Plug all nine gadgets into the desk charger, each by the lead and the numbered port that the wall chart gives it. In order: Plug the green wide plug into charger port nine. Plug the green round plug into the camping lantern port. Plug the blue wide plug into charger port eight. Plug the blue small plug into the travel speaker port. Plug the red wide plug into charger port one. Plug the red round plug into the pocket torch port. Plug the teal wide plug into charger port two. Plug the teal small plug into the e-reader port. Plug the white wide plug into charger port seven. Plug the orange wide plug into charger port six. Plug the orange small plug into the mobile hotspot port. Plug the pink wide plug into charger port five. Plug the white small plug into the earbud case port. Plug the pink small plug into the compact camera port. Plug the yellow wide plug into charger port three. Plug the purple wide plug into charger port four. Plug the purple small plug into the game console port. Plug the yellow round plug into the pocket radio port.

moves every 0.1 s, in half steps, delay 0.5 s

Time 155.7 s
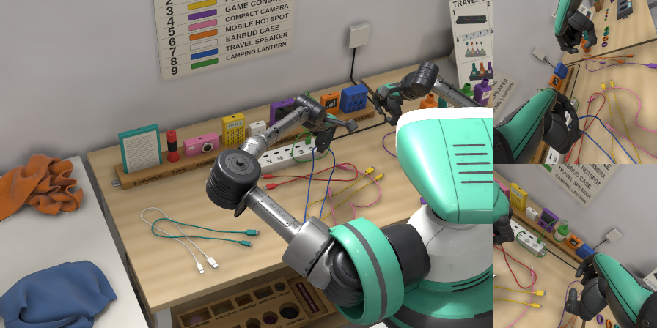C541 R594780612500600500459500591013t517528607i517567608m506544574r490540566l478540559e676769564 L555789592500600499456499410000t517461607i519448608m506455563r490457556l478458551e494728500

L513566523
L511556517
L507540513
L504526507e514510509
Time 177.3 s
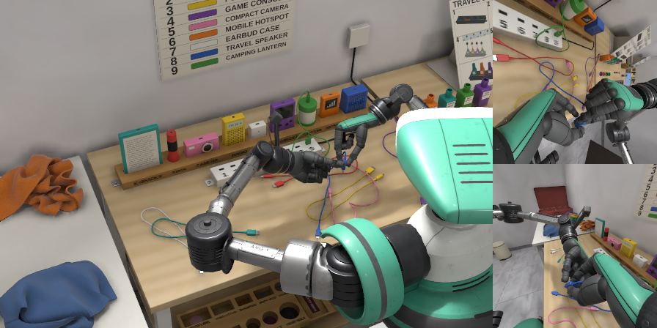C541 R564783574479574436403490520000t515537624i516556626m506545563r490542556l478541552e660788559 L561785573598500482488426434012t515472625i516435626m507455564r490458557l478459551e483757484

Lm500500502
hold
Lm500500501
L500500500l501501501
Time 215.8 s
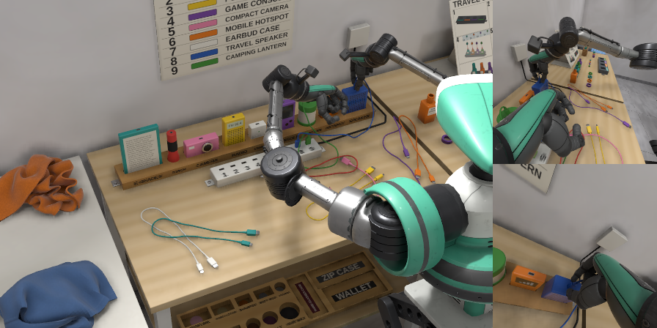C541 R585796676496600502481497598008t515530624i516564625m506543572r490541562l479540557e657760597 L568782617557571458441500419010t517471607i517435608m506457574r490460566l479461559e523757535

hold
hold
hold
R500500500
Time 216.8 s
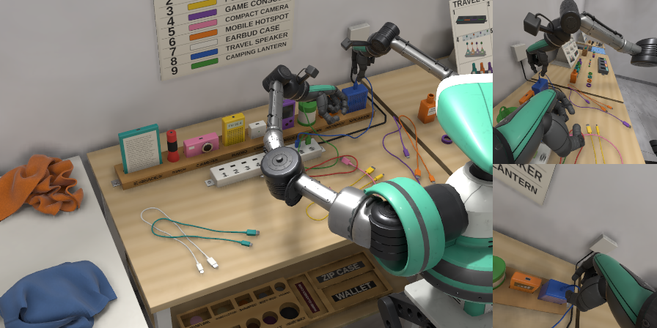C541 R585787676496600502481497598012t515528624i515565625m506543575r490540566l479539560e656757597 L568782617557571458441500419010t517471607i517435608m506457574r490460566l479461559e523757535

R575474416497488497500
R589486414497482497500
R595494414496480496500e620514482
R592500423496480496500
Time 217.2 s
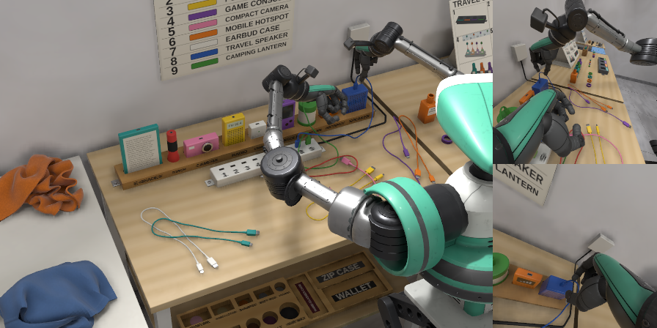C541 R587784672496600502480497598012t515528624i515565625m506543575r490540566l479539560e662757598 L568782617557571458441500419010t517471607i517435608m506457574r490460566l479461559e523757535

R579502435496482496500
R557502453497486497500
R537500469497492497500
R518500484
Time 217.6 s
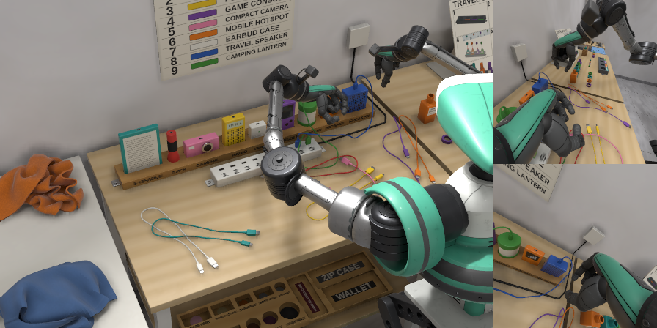C541 R601779655497600502473497596012t515528624i515565625m506543575r490540566l479539560e682762598 L568782617557571458441500419010t517471607i517435608m506457574r490460566l479461559e523757535

hold
R501500499
hold
hold
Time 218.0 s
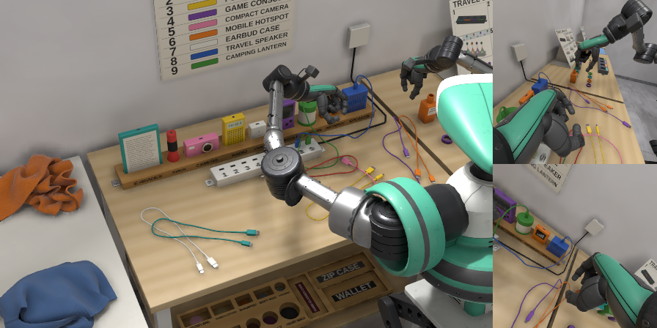C541 R617779642499600502461498592012t515528624i515565625m506543575r490540566l479539560e702764593 L568782617557571458441500419010t517471607i517435608m506457574r490460566l479461559e523757535

B500506500
B500517500
B500530500
B500541500
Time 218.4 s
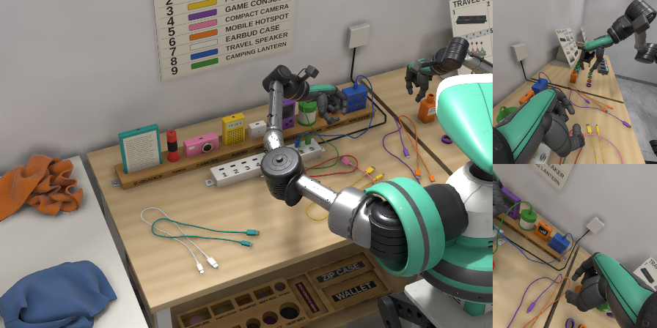C541 R620780640500600500460500592012t515528624i515565625m506543575r490540566l479539560e704763592 L568782617557571458441500419010t517471607i517435608m506457574r490460566l479461559e523757535

B499551500
B499558500
R499498499500498500500 B499563500
R499498499 B500565501
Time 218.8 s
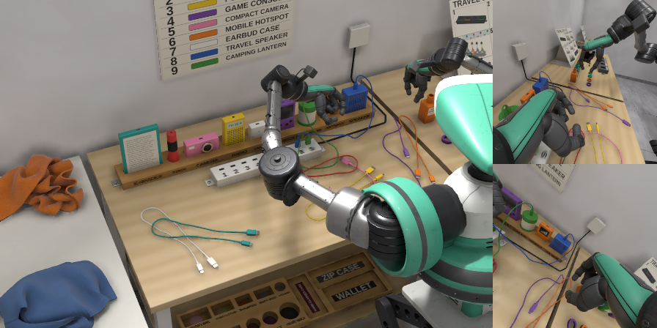C541 R617780639500600500460500592012t515528624i515565625m506543575r490540566l479539560e702763591 L565782616557571458441499419010t517471607i517435608m506457574r490460566l479461559e520757534

B500564501
B500561501
B499555500
B499547500
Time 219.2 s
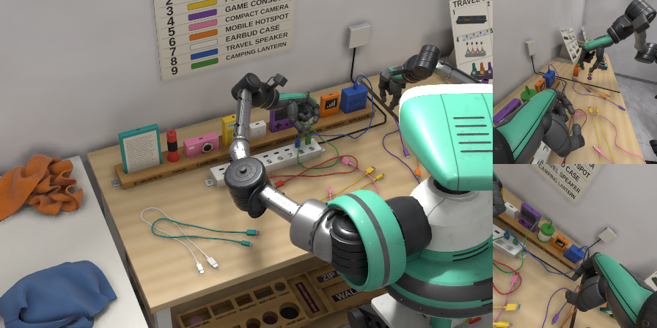C541 R597780629500600500460500592012t515528624i515565625m506543575r490540566l479539560e684763583 L545782606557571458441500419010t517471607i517435608m506457574r490460566l479461559e503757526

B499536500
B500525500
hold
hold
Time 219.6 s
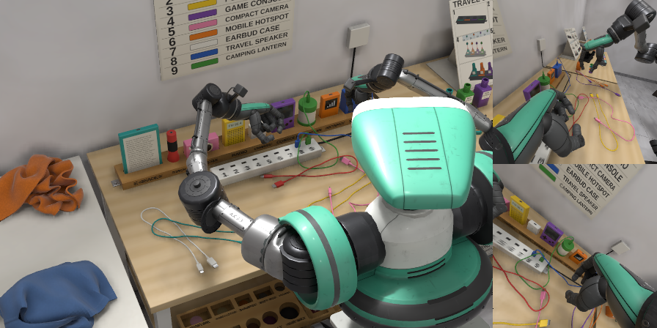C541 R572779619500600500459500591012t515528624i515565625m506543575r490540566l479539560e660763573 L521782596557571458441500419010t517471607i517435608m506457574r490460566l479461559e479757515

hold
hold
hold
hold
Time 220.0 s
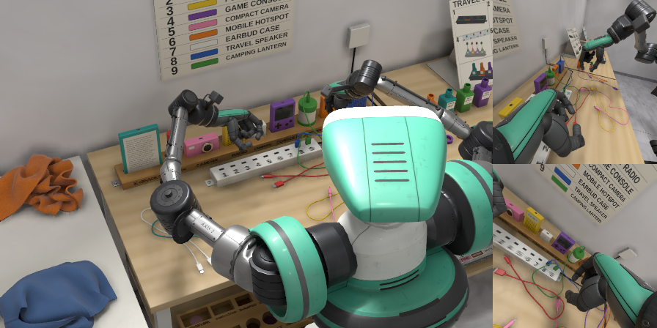C541 R560779613500600500459500591012t515528624i515565625m506543575r490540566l479539560e646763566 L508782590557571458441500419010t517471607i517435608m506457574r490460566l479461559e465757509

hold
hold
hold
Lt500502504i499497505
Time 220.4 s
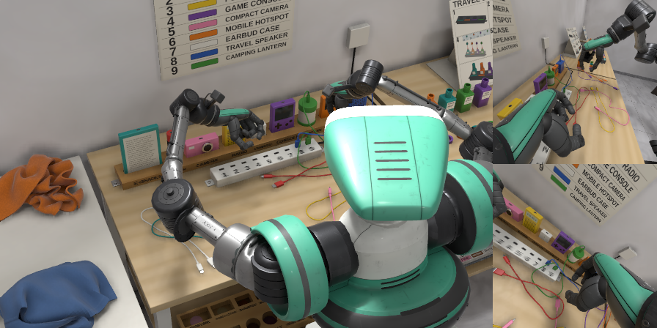C541 R561779614500600500459500591012t515528624i515565625m506543575r490540566l479539560e646763566 L510782591557571458441500419010t517471607i517435608m506457574r490460566l479461559e464757509

Lt501512513i498485514
Lt502527517i497471516
Lt501533512i499468509
Lt498526504i501480502
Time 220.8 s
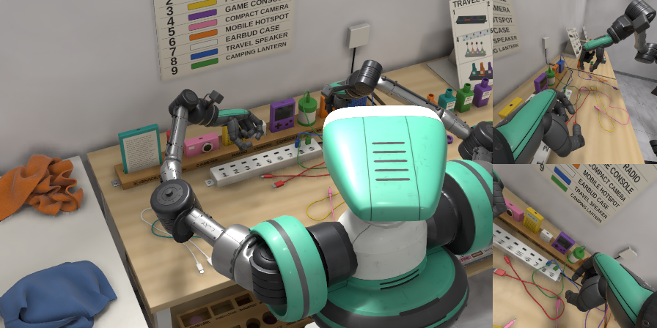C541 R561780614500600500459500591012t515528624i515565625m506543575r490540566l479539560e646763566 L509782590557571458441500419010t517471607i517435608m506457574r490460566l479461559e464757508

Lt496514499i501490498
Lt497506498
hold
hold
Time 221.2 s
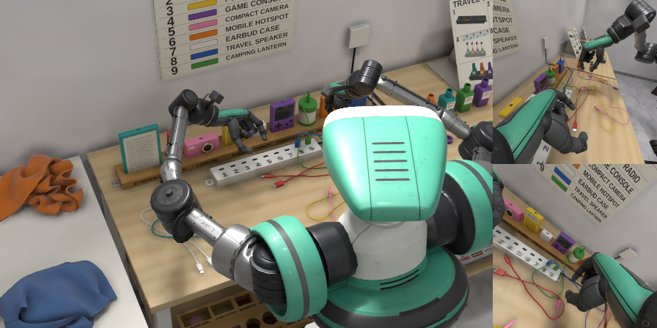C541 R561779613500600500459500591012t515528624i515565625m506543575r490540566l479539560e646763566 L509782590557571458441500419042t519491623i514410625m506457574r490460566l479461559e464757508

R501496499497496503500 L503500500500496503500t500496501i500505501
R504492499494492505500 L504504499501490507500t500489502i500512502
R509488497488486508500 L507508499501480516500t500484501i500516501
R513484496484480512500 L511510500502472523500t500487500i500513500
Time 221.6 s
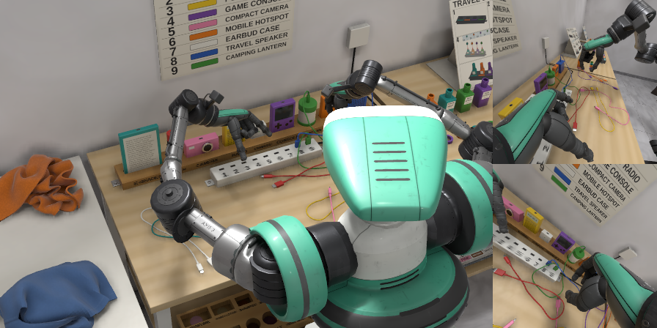C541 R561779613500600500459500591012t515528624i515565625m506543575r490540566l479539560e646763566 L509782590557571458441500419070t515511623i515395624m506457574r490460566l479461559e464757508

R514478495480474516500 L515512502502464528500t500490500i500511500
R517474495478470518500 L517516501502458531500t500489500i500512500
R517474495477468519500 L520516501502456534500t500486500i500513500
R517476495475468520500 L520516501502456534500t500489500i500512500e485454484
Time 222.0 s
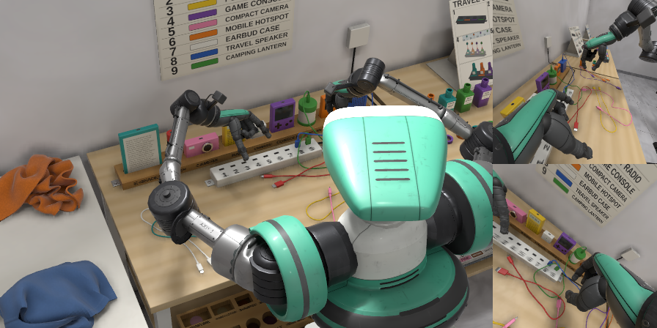C541 R561779613498600497456501590012t515528624i515565625m506543575r490540566l479539560e647763565 L510783591557573461445498416059t515504624i515404625m506457574r490460566l479461559e463757507

R517476495475468520500 L521516502503456533500t500491500i500510500e495450494
R517476495475468520500 L521516502503456533500t500492500i500505500
R516476494475468520500 L523516504503456533500t500500499
R516476494475468520500 L523518504502456534500t500495499i500508499m500500499r500500498l500500499
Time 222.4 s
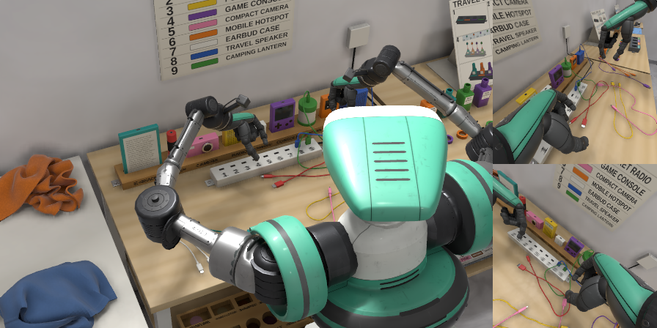C541 R564774612489598482439508579012t515528624i515565625m506543575r490540566l479539560e650763564 L512786591549584475470490405035t515489625i515421625m506457574r490460566l479461559e457754500

R514476495477468519500 L521520505502456534500t500497500i500501500m500500501r500500499l500500501
R514476495477468519500 L522520506502456534500t500494500i500505499m500499500l501500500
R514476495475468517500 L525530507502460531500t500501500i500497500m500499501r500500501l500500501e556480554
R514478495475470517500 L529540508502464526500t500500501e562490555
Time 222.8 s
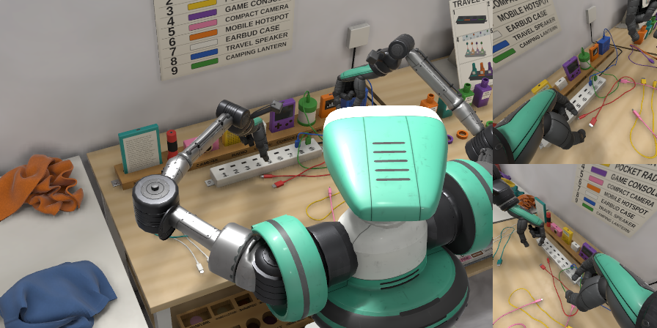C541 R567769610482591463422510562012t515528624i515565625m506543575r490540566l479539560e650763564 L516790592533594490503488401018t515477625i515431625m506457574r490460566l479461559e455745499

R512480495478472518500 L528552510501474518500
R509482495481476515500 L527554508501482513500
R506488495487482509500 L521550505500490506500
R504490496491488505500 L515536505t500500499
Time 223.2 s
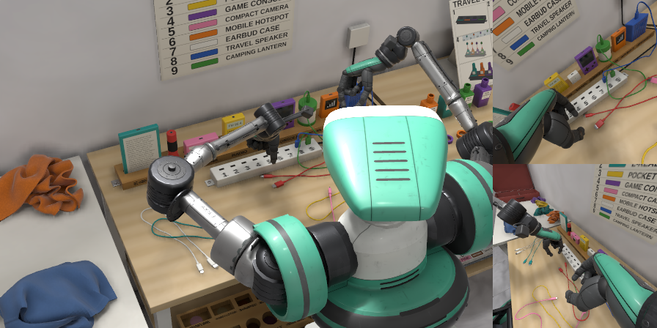C541 R570764608481581444409507541012t515528624i515565625m506543575r490540566l479539560e644764566 L520795594512599498534494406012t515473624i515436625m506456574r490460565l479461559e462738506

L507518502500498500500
R501498499499498501500 L503506500
hold
hold
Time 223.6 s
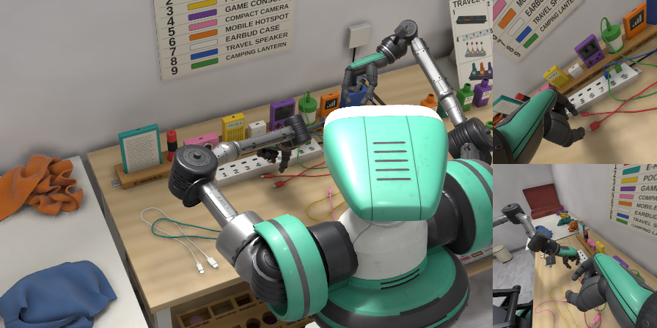C541 R572760607484569430403501523012t515528624i515565625m506543575r490540566l479539560e637763569 L525805596500600500550500413014t515474625i516433625m507456574r490460566l478461560e473739516

hold
hold
R497500500 L499498499
L497498497
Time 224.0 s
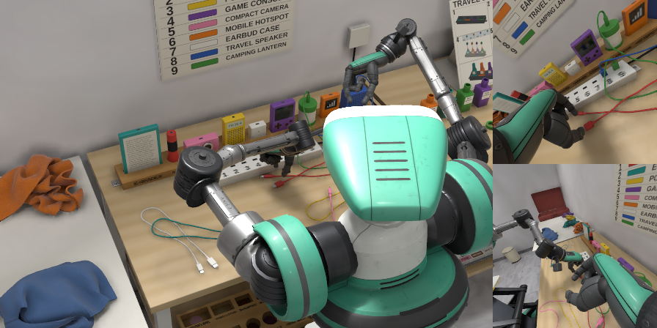C541 R573759607485567427402500519012t515528624i515565625m506543575r490540566l479539560e635762570 L526809596500600500551500414014t515474624i516433625m507456574r490460566l478461560e475742518

hold
R499498499
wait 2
L500508500
L499516499
L497528497
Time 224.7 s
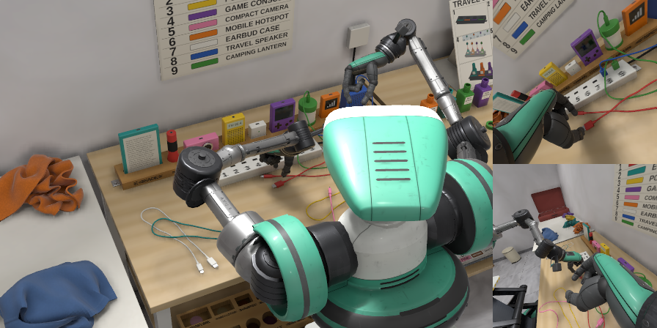C541 R573759607485567427402500519012t515528624i515565625m506543575r490540566l479539560e635762570 L526809596500600500551500414014t515474624i516433625m507456574r490460566l478461560e475742518

L497534497e501510501
L497540497
L500538497
L500532497
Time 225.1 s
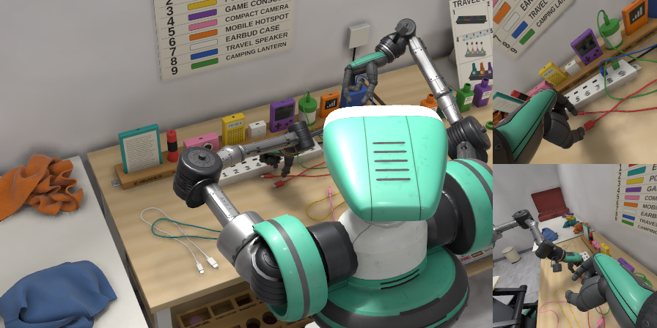C541 R572759606485567427402500519012t515528624i515565625m506543575r490540566l479539560e635762570 L526810596500600500551500414014t515474624i516433625m507456574r490460566l478461560e475742518

L499524499
L499516499
L500512500
hold
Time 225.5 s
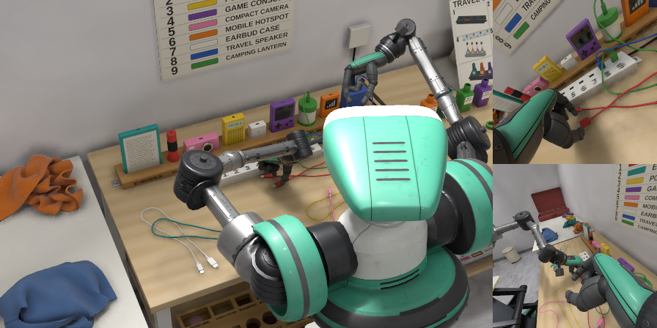C541 R572759607485567427402500519012t515528624i515565625m506543575r490540566l479539560e635762570 L525817595500600500551500414014t515474624i516433625m507456574r490460566l478461560e475744518

Lt500496499i500503499l501500499
Lt501489498i501509498m500500497r500500497l501500497
Lt501483496i502515496
Lt502486496i502511497m500500497r500500497l501500497
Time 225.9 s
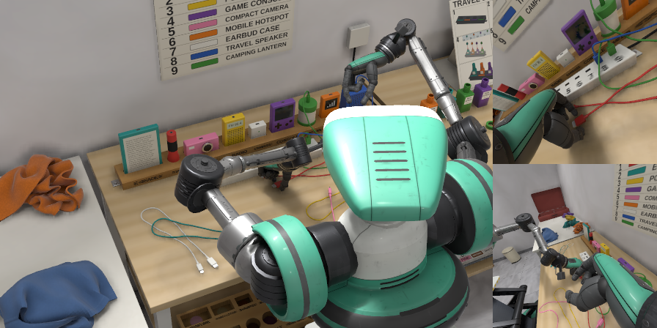C541 R572759606485567427402500519012t515528624i515565625m506543575r490540566l479539560e635762570 L525821595500600500551500414014t515474624i515433625m507456574r490460566l478461560e476748518

L499502499t501493499i501505499m500500497r500500497l501500497
R500500500 L499500499t501494499i500504499m500500497
Li500505499m500500497r500500497l500500498
Lt500494498i500507498m500500497r500499497l500500498
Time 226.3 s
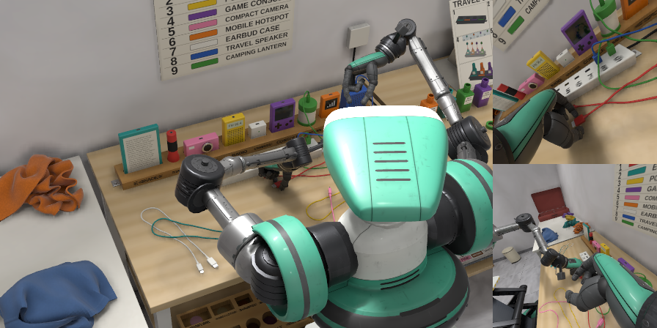C541 R572759606485567427402500519012t515528624i515565625m506543575r490540566l479539560e635762570 L525822595501600500551500414006t515469623i516439624m507456573r490460564l479461558e476748518

hold
Lt500493498m500500497r500499498l500499498
hold
Lm500500497r500499498
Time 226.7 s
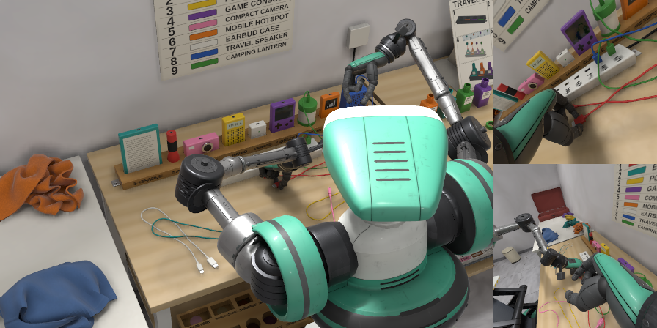C541 R572759606485567427402500519012t515528624i515565625m506543575r490540566l479539560e635762570 L525822595501600500551500414004t516466623i516439624m507456569r490460561l479461555e476748518

hold
Li501507498m500499498r499499499l500499499
L500500500
L500496500
